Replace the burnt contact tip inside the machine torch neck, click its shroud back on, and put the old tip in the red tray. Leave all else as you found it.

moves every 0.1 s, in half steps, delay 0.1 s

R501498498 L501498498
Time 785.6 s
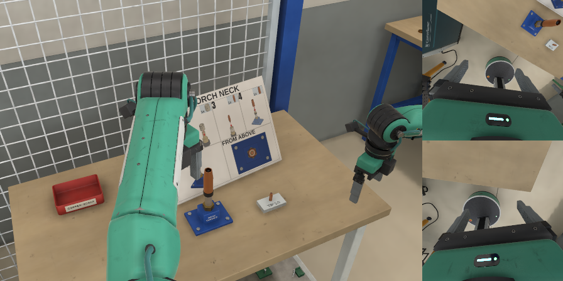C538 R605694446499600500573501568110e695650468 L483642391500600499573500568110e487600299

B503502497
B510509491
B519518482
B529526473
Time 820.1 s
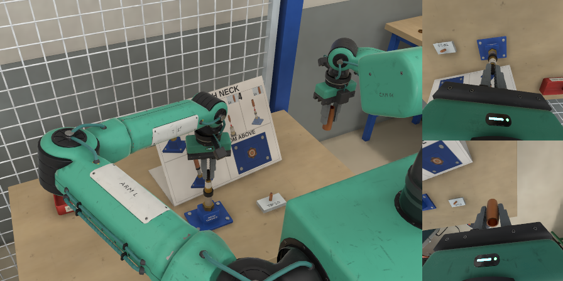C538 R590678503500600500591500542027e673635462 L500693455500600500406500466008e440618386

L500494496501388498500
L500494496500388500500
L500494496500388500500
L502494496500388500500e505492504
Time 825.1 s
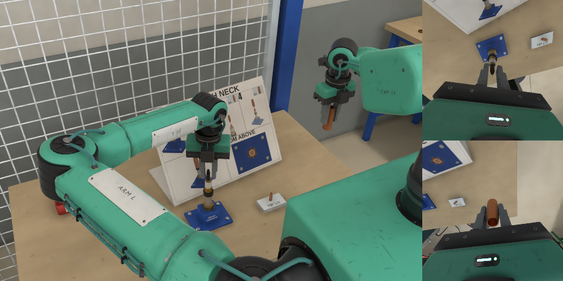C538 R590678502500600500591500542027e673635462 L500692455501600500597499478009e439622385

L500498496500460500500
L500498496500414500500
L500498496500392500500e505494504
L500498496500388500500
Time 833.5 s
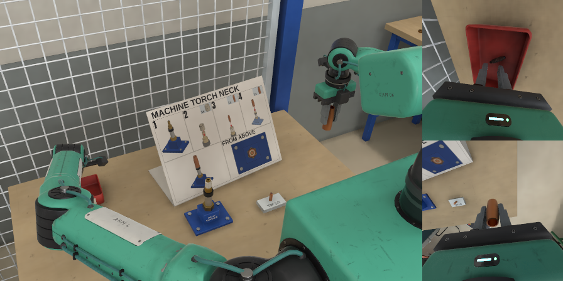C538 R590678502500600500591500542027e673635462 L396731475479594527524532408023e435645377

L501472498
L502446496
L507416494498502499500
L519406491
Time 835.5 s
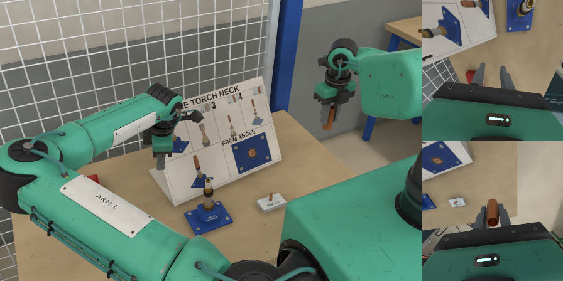C538 R590678502500600500591500542027e673635462 L473682458489598514515516402034e432610374

L615488489494506495500
L614496491495504496500
L614506496495504496500
L612516501494504495500
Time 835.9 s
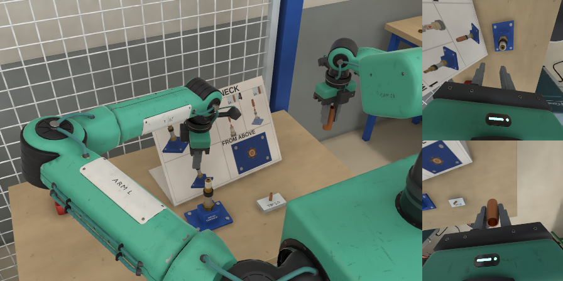C538 R590678502500600500591500542027e673635462 L498681457492599511511512401034e441609385

L609530508493504497500
L603542515495504496500
L596554520495506496500e570534563
L588562523495506496500
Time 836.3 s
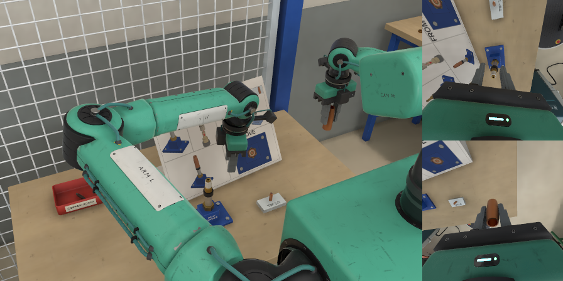C538 R590678503500600500591500542027e673635462 L520688459495600506509507401034e455614399

L583568525497504497500
L579574525497504497500
L574576525495504496500
L567576522495504496500
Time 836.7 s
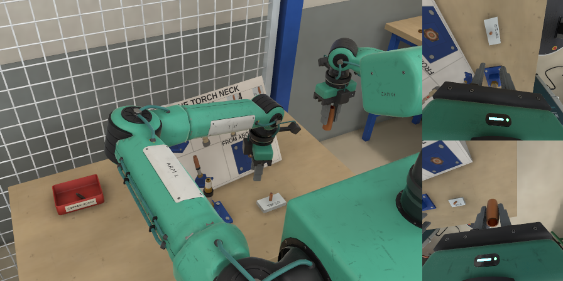C538 R590678502500600500591500542027e673635462 L538703465497600503505503400034e470625409

L552570517497504497500
L537562510499504497500
L520546505
L506532501501502498500
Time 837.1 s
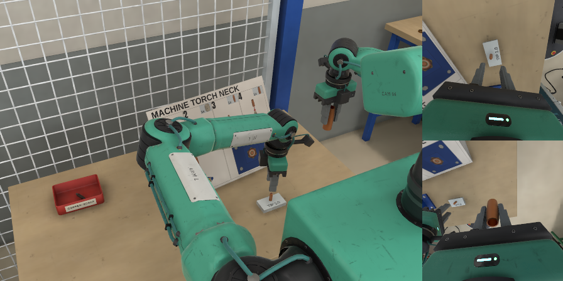C538 R590678503500600500591500542027e673635462 L548717469499600500503500400034e480634413

L501516498
hold
hold
hold
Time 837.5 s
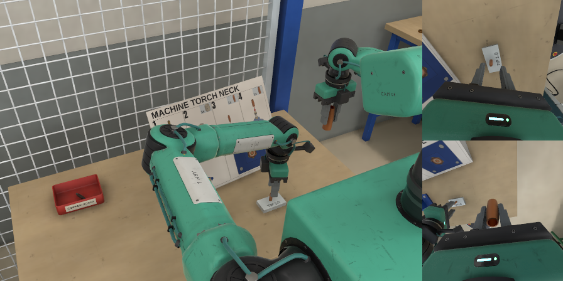C538 R590678502500600500591500542027e673635462 L549721469500600500502500400034e480636413

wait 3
L496498498
hold
L497498497
hold
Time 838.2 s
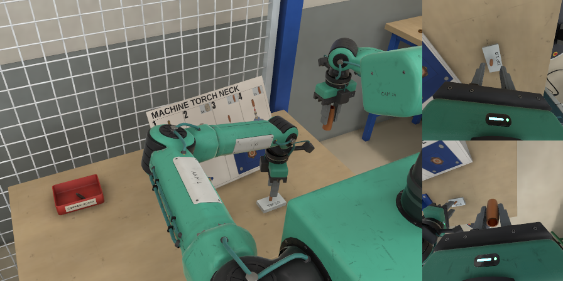C538 R590678502500600500591500542027e673635462 L548721469500600500502500400034e480636413

hold
L498512499500500500491
L498528504
L499538502
L498536499
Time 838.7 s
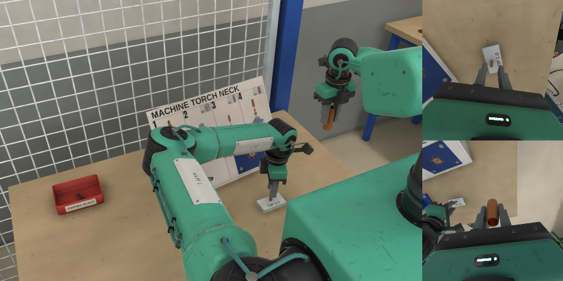C538 R590678502500600500591500542027e673635462 L548725470500600500502500400025e481639413

L497528497
L499518497
L499508497
hold
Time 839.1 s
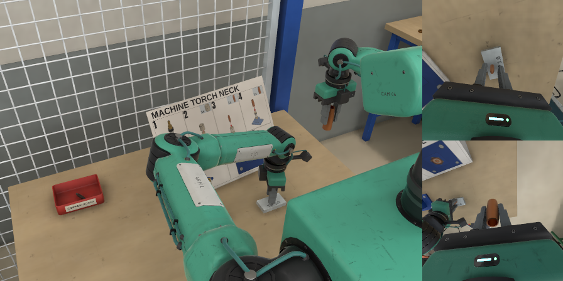C538 R590678502500600500591500542027e673635462 L548730470500600500502500400025e482642413

hold
L499498497500500500474
hold
hold
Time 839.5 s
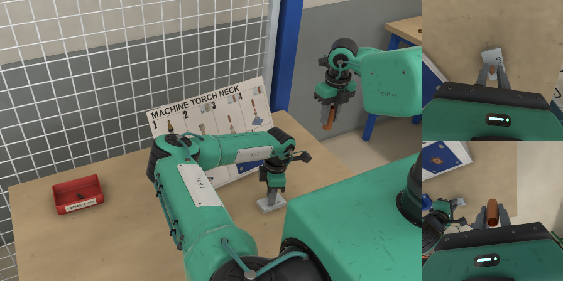C538 R590678502500600500591500542027e673635462 L548731470500600500502500400009e482642413

hold
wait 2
L499472497
L499446497
L500418496
